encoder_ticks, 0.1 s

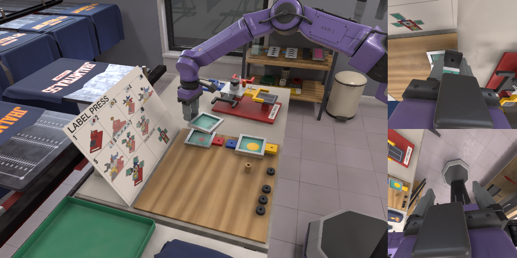R joints 128 20 89 101 89 115 -136, 358 12 389, 0 0 -100, 0 -100 0, 94. L joints 114 31 -41 59 50 -67 -9, 450 670 93, 1 0 -100, 57 -82 0, 39. Torso joints 767. Base. Camera -416 963 693, 76 -27 -59, -35 -93 -4
3505,2271,3057,3201,3064,3360,505,94,3345,2404,1582,2721,2616,1283,1945,39,767,0,0,2048

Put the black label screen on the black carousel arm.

3505,2271,3057,3202,3064,3359,506,94,3433,2321,1606,2843,2550,1323,1718,29,767,0,0,2048
